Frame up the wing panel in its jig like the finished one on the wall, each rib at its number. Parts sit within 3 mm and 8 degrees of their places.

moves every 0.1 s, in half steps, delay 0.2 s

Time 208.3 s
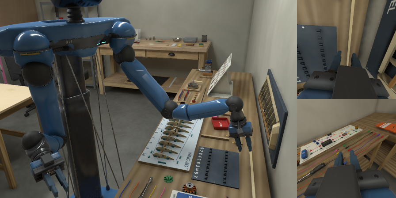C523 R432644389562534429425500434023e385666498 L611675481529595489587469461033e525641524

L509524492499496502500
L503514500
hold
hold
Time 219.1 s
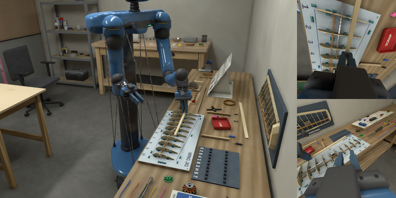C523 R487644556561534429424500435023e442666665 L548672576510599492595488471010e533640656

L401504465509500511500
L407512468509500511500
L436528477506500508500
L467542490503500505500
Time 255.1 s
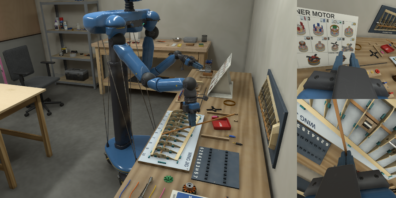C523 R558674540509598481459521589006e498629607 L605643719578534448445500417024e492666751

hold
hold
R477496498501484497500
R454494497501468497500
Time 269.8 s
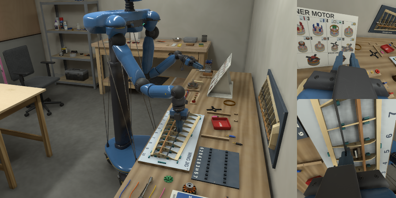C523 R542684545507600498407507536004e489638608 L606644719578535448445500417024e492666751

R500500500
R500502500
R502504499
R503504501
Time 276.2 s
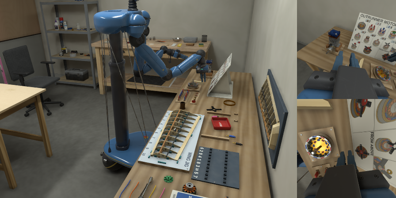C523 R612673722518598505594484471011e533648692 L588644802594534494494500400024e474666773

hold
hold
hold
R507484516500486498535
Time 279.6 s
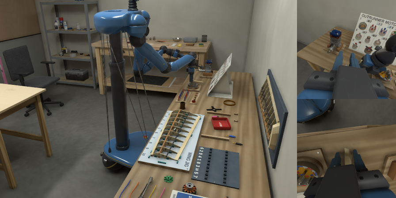C523 R595689771503599514525486596041e531640713 L588644803594535494494500400024e474666773

R500502500500500500495
hold
R500498500500500500495
hold
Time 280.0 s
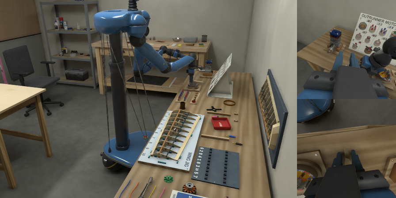C523 R595691772503599514525486596031e531639714 L588644803594535494494500400024e474666773

R500498500500500500495
hold
R500500500500500500495
hold
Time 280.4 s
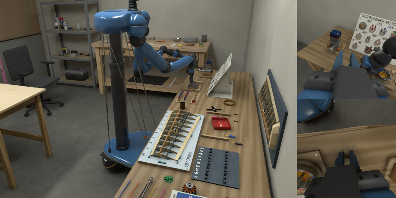C523 R595690772503599514525486596021e531639714 L588644803594535494494500400024e474666773

R498500500500500500495
hold
R500500500500500500495
hold
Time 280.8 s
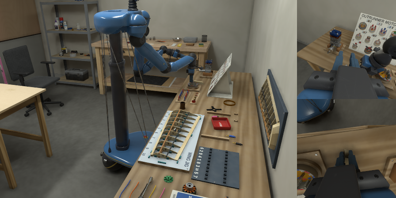C523 R595690772503599514525486596016e531639714 L588644803594535494494500400024e474666773

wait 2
R500478498
R500454496
R499434490500502500500
R503424480498508498500
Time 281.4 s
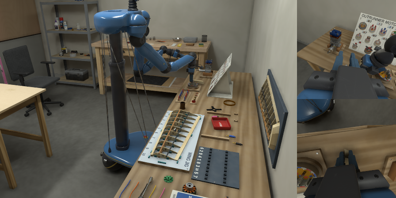C523 R595687772503599514525486596016e531639714 L588644803594535494494500400024e474666773

R521434457495526492500
R542450431493546488500
R553458416495558484500
R556460410497560480500
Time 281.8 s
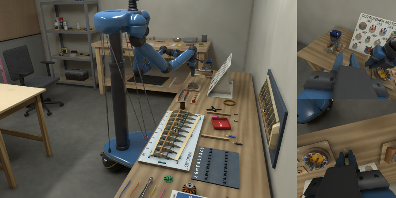C523 R598672764510599511538486592016e532639713 L588643803594534494494500400024e474666773

R554464410499560478500
R551468416501558478500
R540476433503546482500
R527486456501530488500
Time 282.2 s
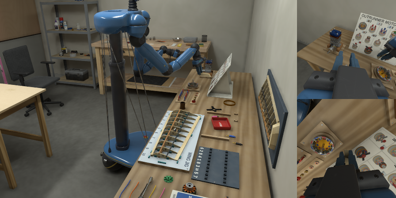C523 R611664745527596501573479565016e534642707 L588644803594535494494500400024e474666773

R513494477500514494500
R504498494500504498500
hold
hold
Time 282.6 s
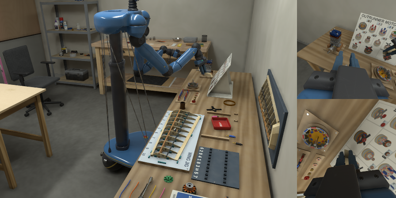C523 R616661736534594496582472550016e534643703 L588644803594535494494500400024e474666773

B500499499
B499492493
B497481481
B495468468
B493457458
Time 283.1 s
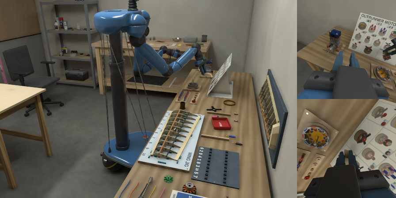C523 R616661735534594496582472549016e534643701 L589644801594535494493500400024e474666772

B492451453
B492450452
B492454454
B493462461
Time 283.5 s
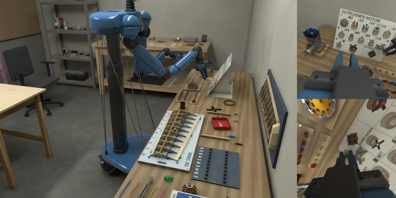C523 R610661692533594492588472537016e523643668 L593643762592535481479500402024e475666747

B495473471
B498485483
B500493491
B502487487
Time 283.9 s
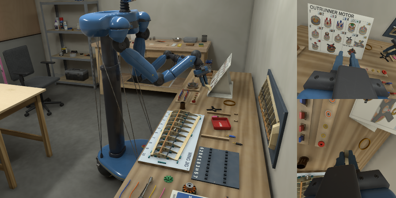C523 R601661663532594489592472528016e515643651 L591643733589534472470501405024e474666734

B504472472
B505457458
B505447449
B505444446
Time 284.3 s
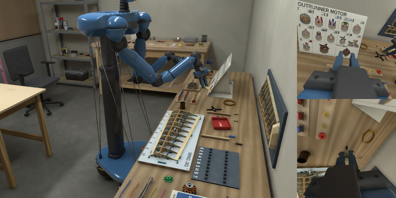C523 R599661651531594485593473524016e511643642 L593644723588534466464499407024e475666726

B505448449
B504457457
B503471470
B501487485
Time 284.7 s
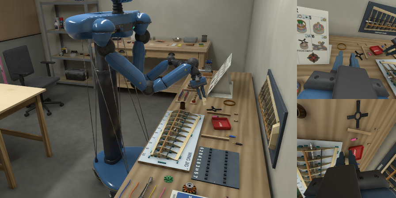C523 R583662601529594482596472508016e496643610 L589643672581535453450501413024e474666699

hold
hold
hold
hold
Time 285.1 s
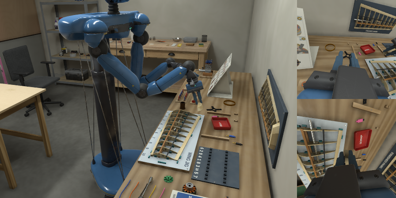C523 R576661587528594480596472502016e489643599 L585643657579535449445500416024e472666690

hold
hold
hold
hold
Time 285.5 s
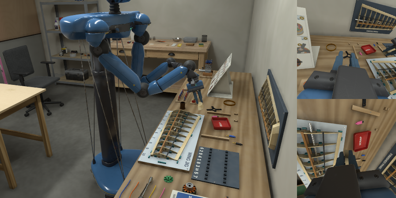C523 R577661588528594480596472502016e490643600 L586644659578535448445500416024e472666690

hold
R490502478502510499500
R479504451506520498500
R470506426509530496500
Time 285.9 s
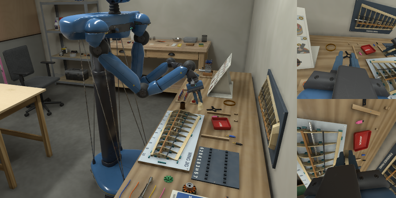C523 R577661588528594480596472502016e489643600 L586644659578535448445500416024e472666690

R464508411509538496500
R462510407509540496500
R461510406508540497500
R458510405508542497500
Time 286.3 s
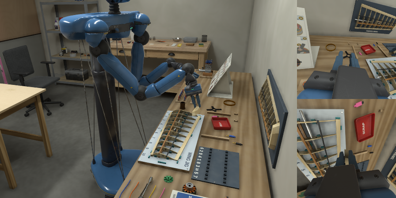C523 R571663573526594480593470480016e486646593 L586643659578535448445500416024e472666690

R459508407509542496500
R459510407509542499500
R457510406509542499500
R457508406509542499500
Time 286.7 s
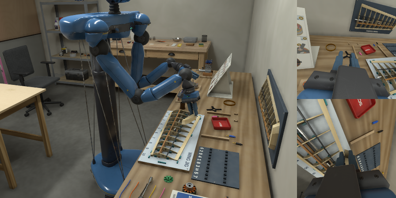C523 R562665552522595479581470449016e482647584 L586644659578535448445500416024e472666690

R458508408509542499500
R458506408507542500500
R455506407507542500500
R454506410507542500500
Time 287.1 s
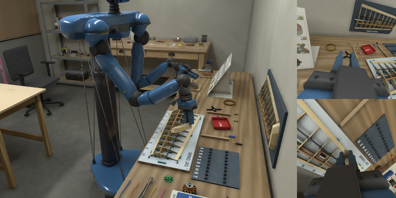C523 R551667528515597480557475421016e479646571 L586644659578535448445500416024e472666690

R454504410507542500500
R452502410507544503500
R452504410507544503500
R452508410504544502500
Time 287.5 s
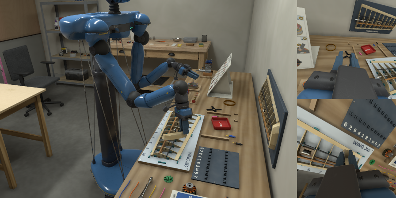C523 R543669510509598482532480407016e478643563 L586644659578535448445500416024e472666690

R454512413504542502500
R461522427504536502500
R470534448502526503500
R484538472501514502500
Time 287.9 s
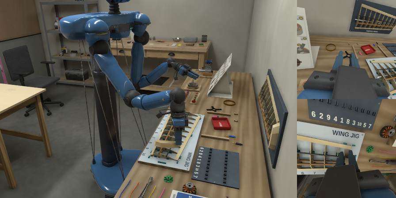C523 R531671488501599485496486401016e476635550 L586643659578535448445500416024e472666690

R497532492
R500518500
hold
hold
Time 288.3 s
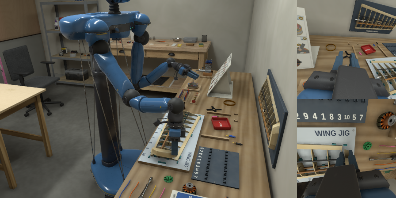C523 R528678482498599487487487402016e476634548 L586644659578535448445500416024e472666690

hold
hold
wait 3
R498510501
R498522501
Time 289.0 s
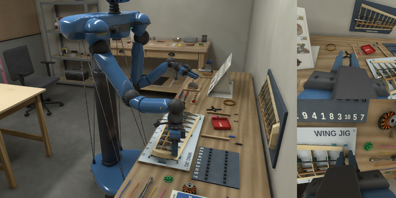C523 R528679482498599487487486402016e475634548 L586644659578535448445500416024e472666690

R498526501
R498520501
R499514503
R499508503
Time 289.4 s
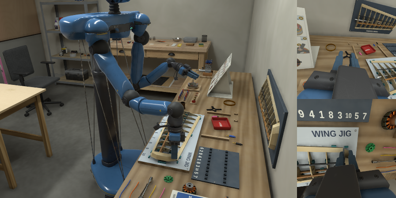C523 R528684483498599487487487402016e475635549 L586644659578535448445500416024e472666690

R499508503
R500510500
R500506500
hold
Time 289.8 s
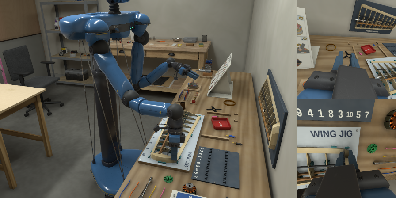C523 R528686483498599487487486402016e475636549 L586643659578535448445500416024e472666690

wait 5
R497500499500500500514
hold
hold
R500500500
